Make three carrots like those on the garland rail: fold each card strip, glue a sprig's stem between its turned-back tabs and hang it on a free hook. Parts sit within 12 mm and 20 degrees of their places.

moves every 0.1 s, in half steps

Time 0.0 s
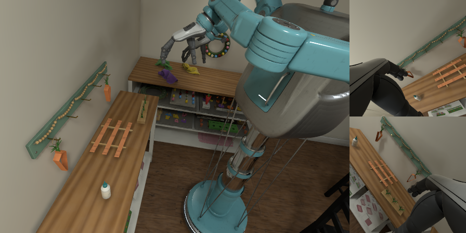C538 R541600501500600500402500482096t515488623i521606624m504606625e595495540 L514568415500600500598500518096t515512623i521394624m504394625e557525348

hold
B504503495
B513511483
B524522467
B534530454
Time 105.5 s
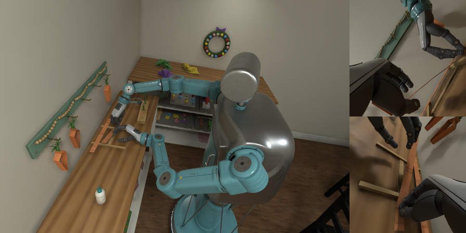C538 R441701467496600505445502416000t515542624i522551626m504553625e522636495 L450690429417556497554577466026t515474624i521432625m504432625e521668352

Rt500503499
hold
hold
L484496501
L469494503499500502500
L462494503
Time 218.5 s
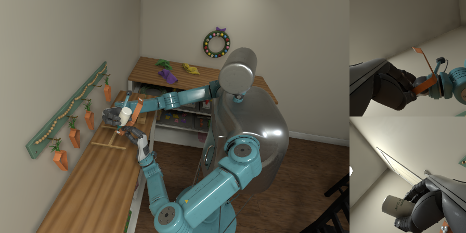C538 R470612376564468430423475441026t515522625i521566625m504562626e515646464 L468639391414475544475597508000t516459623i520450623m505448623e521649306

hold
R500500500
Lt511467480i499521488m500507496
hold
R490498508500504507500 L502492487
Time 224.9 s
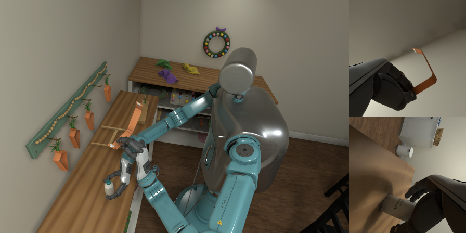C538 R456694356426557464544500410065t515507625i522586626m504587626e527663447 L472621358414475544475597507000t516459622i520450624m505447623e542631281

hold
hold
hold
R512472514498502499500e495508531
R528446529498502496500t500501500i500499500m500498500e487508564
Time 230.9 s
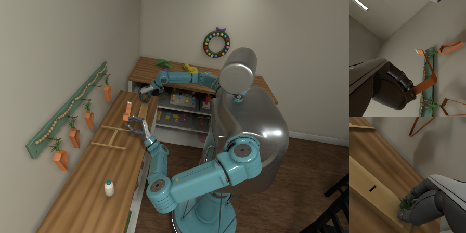C538 R475695526500600499400500501005t515536625i521556626m504557626e570643537 L462660425401490508487563423000t516458622i522449624m505446624e512656333

Rt500504498i500497498m500499499
Rt500509496i499495497m501499498
Rt501512495i499495497m501498498
Rt501510497
Rm500496498
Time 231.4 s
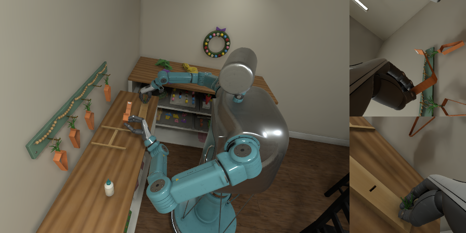C538 R475696526500600499400500501002t515539624i521554625m504558625e570643537 L462660425401490508487563423000t516458622i522449624m505446624e512656333

hold
Rt501507498i500496499
Rt501505498m500497499
hold
R500498500
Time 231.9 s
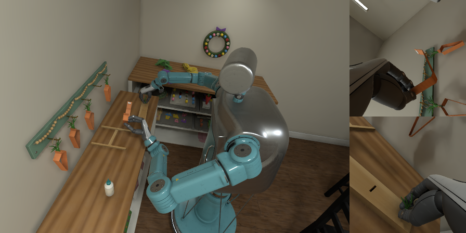C538 R475696526500600499400500501002t516538624i521553625m504557625e570643537 L462660425401490508487563423000t516458622i522449624m505446624e512656333

R500486500t500506499i499497499
R500468500
R502446497
R505428493
R504410483494500501500
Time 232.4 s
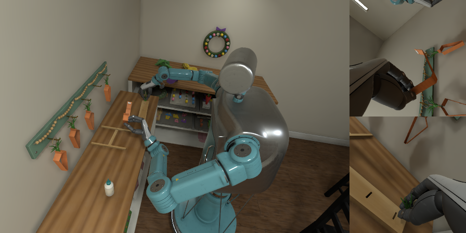C538 R475687525500600499400500501001t516539624i521553625m504557625e570639539 L462660425401490508487563423000t516458622i522449624m505446624e512656333

R502402470491498503500t500506498i500496499m500496498e497468508
R499404453487498505500
R495412441482498505500t500507498
R490424427478498504500
R484436418477498506500 Lt510468481m500509495
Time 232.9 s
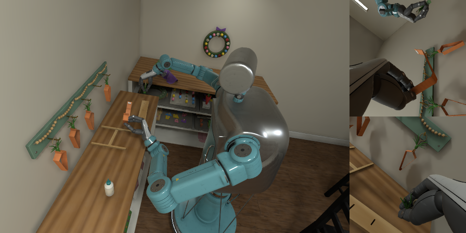C538 R474662512496599486400496500001t515539624i521553625m503557625e567635539 L462660425401490508487563423000t516458622i522449624m505446624e512656333

R481444411475496507500
R481448409473496508500
R482450407473496508500t500508497i499496498m501495498 Lm500508496
R482452407473498508500
R480452406473498508500
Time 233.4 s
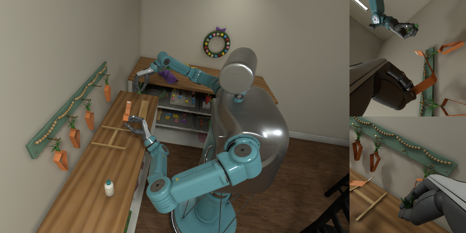C538 R469648487491593464401490499000t515539624i521552625m504557625e556640534 L462660425401490508487563423000t516458622i522449624m503447624e512656333

R480454406473496508500t500509497 Lm501506497
R479464405474496509500i500496499
R479482407475498507500
R483514427482498505500
R486538451
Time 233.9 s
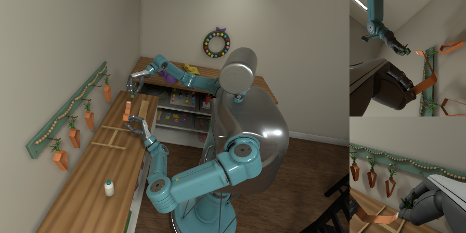C538 R464641463487582445401484499000t515539624i521552625m504557625e545646525 L462660425401490508487563423000t516458622i522449624m504446624e512656333

R493534475 Li497521488m501508496
hold
hold
hold
R486506502503494492500
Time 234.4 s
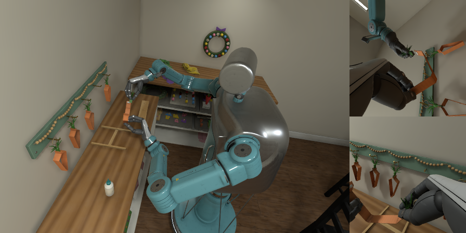C538 R463646460487582444401483499000t515539624i521552625m504557625e545649524 L462660425401490508487563423000t516458622i521449624m504446624e512656333

R477514506506488487500
R479518510502490490500
R488518514496494495500
R495516514490498498500
R498516513488498499500
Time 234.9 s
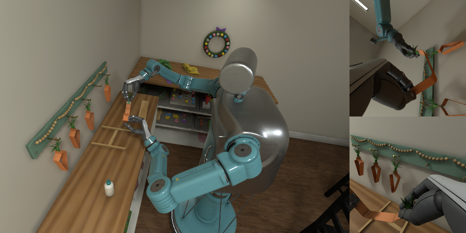C538 R459650462496582442401490493000t515539624i521552625m504557625e542648522 L462660425401490508487563423000t516458622i521449624m504446624e512656333

R499510509
R499504504496500499500
hold
R500500500
hold
hold
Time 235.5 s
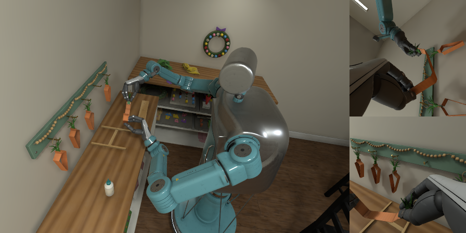C538 R459651463497579439401490493000t515539624i521552625m504557625e543649522 L462660425401490508487563423000t516458622i521449624m504446624e512656333

hold
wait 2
Lt510469482i497522487
hold
hold
Li497521488m500509495
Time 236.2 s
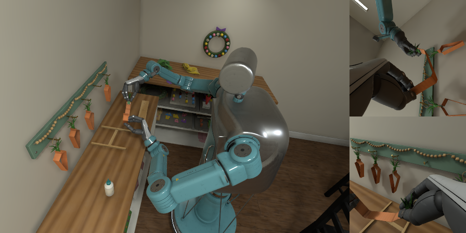C538 R459651463497579439401490493000t515539624i521552625m504557625e543649522 L462660425401490508487563423000t516458622i522449624m504446624e512656333

hold
hold
Lm501507497
Rt501508498m500494498
hold
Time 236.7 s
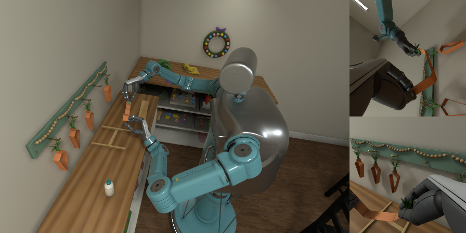C538 R459651463497579439401490493000t515539624i521552625m504556625e543649522 L462660425401490508487563423000t516458622i521449624m504447624e512656333

hold
hold
hold
hold
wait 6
Lt509469482i497522487m501508495
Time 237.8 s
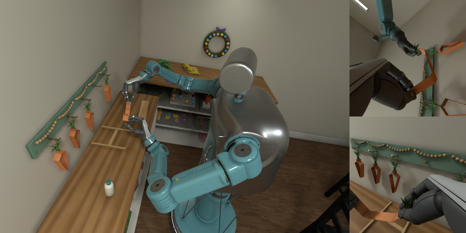C538 R459651463497579439401490493000t516539625i521552625m503556625e543649522 L462660425401490508487563423000t516458622i521449624m504447624e512656333

hold
hold
hold
Li497521488
hold
